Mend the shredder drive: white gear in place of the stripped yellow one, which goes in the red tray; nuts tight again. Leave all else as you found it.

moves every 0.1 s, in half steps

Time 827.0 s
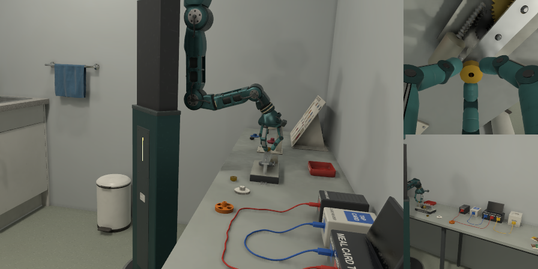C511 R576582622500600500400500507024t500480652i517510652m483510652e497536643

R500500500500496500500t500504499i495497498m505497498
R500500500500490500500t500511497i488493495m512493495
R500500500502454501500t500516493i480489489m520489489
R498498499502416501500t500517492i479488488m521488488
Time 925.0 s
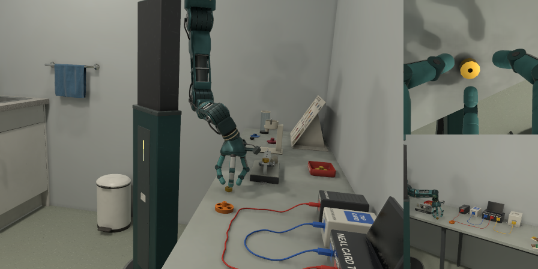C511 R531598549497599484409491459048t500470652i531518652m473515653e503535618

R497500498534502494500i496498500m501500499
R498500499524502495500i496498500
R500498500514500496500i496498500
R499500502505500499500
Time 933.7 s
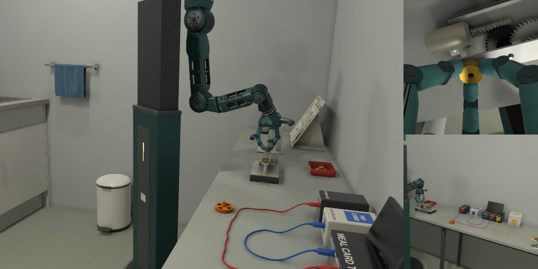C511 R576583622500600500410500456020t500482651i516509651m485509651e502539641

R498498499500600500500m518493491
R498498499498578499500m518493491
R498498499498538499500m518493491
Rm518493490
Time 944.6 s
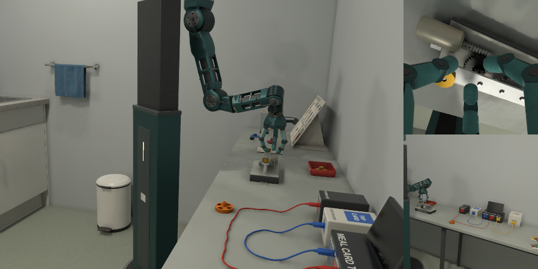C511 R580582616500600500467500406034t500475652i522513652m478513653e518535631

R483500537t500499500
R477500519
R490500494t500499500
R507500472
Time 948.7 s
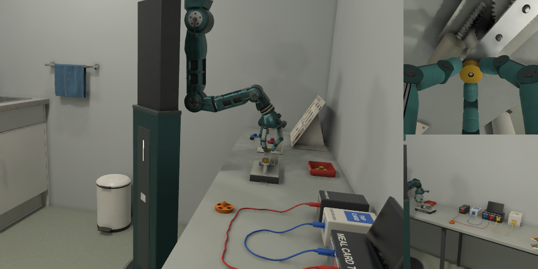C511 R576583622500600500400500506024t500480653i518510652m482510653e497539643

R497500498500426500500t500495500i504502500m496502499
R498500499500412500500t500495500m496502499
R500498500500408500500t500497500
R502498501502408501500
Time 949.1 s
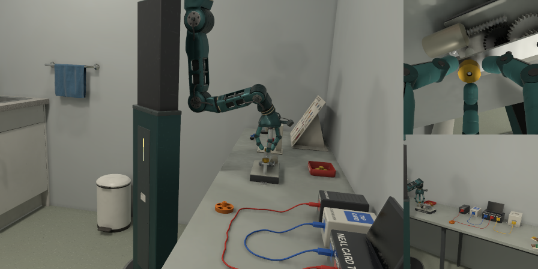C511 R576583622500600499415500448033t500475652i521512652m479512652e503539641

R503500499502408501500
R501500498500410500500
R500500500501416498500
R500500500503446499500
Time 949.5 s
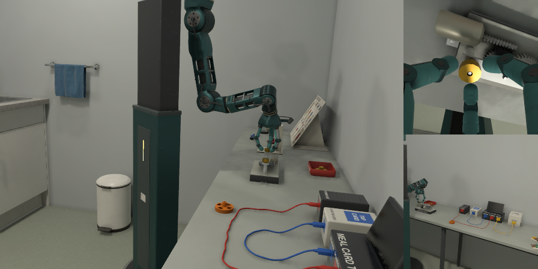C511 R576583622500600500466500406033t500475652i521512652m478513652e512537636

hold
hold
hold
hold
Rt500502500i498499500m502499500
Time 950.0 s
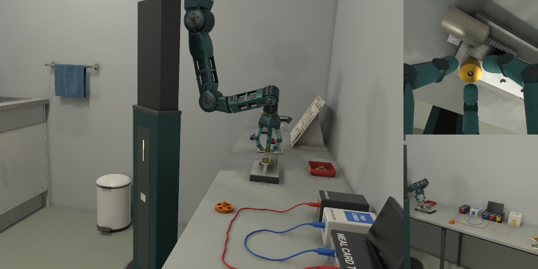C511 R576583622500600501474501403033t500475652i521512652m478513652e514537635

R500502500497502501500t500508500i497498500m507496500
R500502500497504501500t500507500i496498500m508495500
R499500502500504500500i496498500m504498500
Rt500498500i496498500
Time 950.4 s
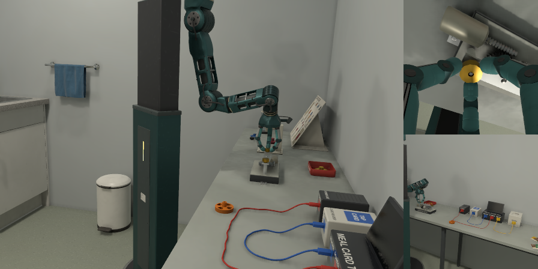C511 R576583622500600500472500404024t500480653i518510653m483510653e513537635

R499500497500508500500t500505498i495497498m506497497
R499500497500540500500t500515493i484491491m518490490
R500500500500572500500t500521490i478487486m524486485
R499500502500588500500t500521489i478487485m524486484
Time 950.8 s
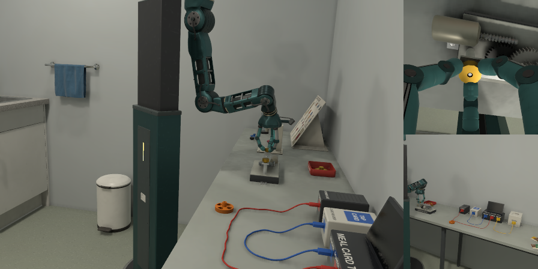C511 R576584622500600500439500421020t500481652i516509651m485509652e509538637

R498500499500590500500t500523488i475486483m527484481
R498500499500590500500t500523487i474485482m528483480
R500498500498592499500t500526485i472484479m531482477
R498498499497590501500
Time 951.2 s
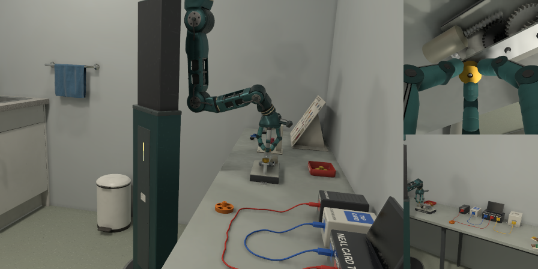C511 R576584622499600500403500478019t500482652i515509651m485509652e500539642

R500498500498584499500t500525486
R500498500498552499500i472484480
R500498500498518499500
hold
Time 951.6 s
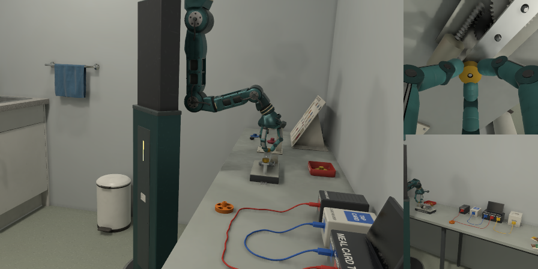C511 R576584622500600500400500509019t500482652i515509651m485509652e497539644

R500498500500500500500
Rt500519490i478487486m524485484
Rt500507497i492495496m509495496
R500498500500498500500t500499500i501500500m499500500
Rt500499500
R500500500500492500500t500499500i501501500m499501500
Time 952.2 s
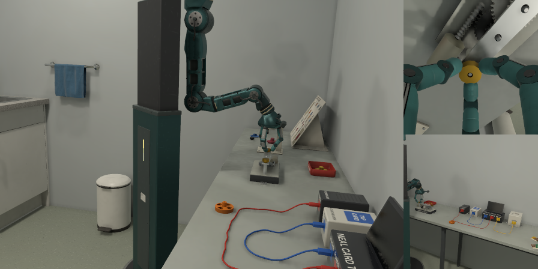C511 R576583622500600500400500508023t500480652i517510652m483510652e497539643

R498500499500460500500t500498499i501501499m499501499
R498498499500428500500t500497499i503501499m497501499
R500498500500414500500i502501500
R500500500500410500500t500498500
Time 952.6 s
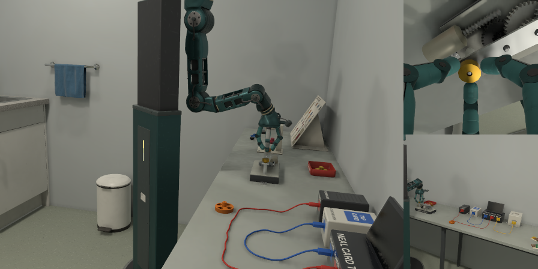C511 R576583622500600500407500464028t500477651i519511651m481511651e500539642

R501500498500410500500i501501501m498501501
R501500498500410500500t500499501i502501501m498501501
R501500498502410501500
R500500500502416501500
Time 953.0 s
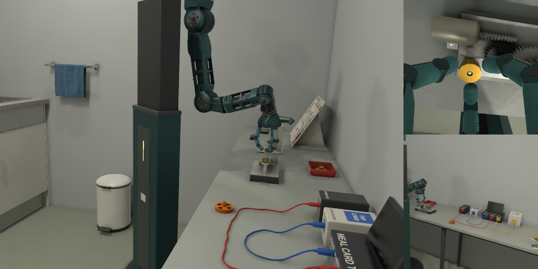C511 R576583622500600500451500413032t500475652i521512652m479512652e510538637

R500498500500448500500
R500498500500482500500
R500500500
hold
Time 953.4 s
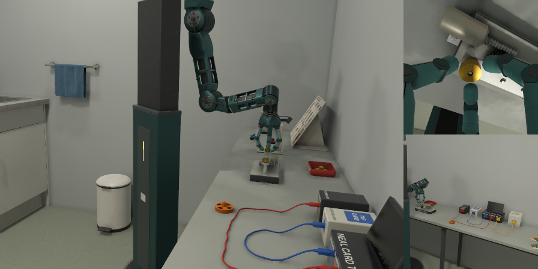C511 R576583622500600500473500404033t500475652i521512652m479512652e513537635

Rt500503500i498499500m502499500
Rt500505500i496498500m504498500
R500502500500502500500t500505500
R500502500500504500500t500505500i496498500m504498500
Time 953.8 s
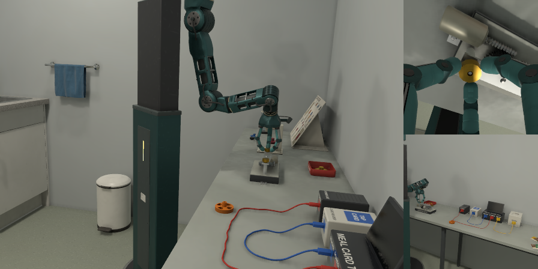C511 R576583622500600500472500404026t500479653i518511652m481511652e513537635

Rt500499500i496498500m504498500
R500500500499502502500t500501500i499500500m501500500
R500502500500508500500t500511495i488493493m512493493
R500502500500532500500t500521489i476486484m523487485
